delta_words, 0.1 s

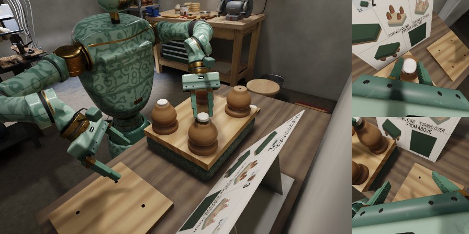R -175 390 374, 61 79 -1, -1 0 -100, 110. L 58 360 512, 2 78 -63, -100 1 -3, 36. Base. Camera 568, -4 58 81, 100 7 0

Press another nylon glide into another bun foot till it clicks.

R right 0 L down 7 close 10 B500500500
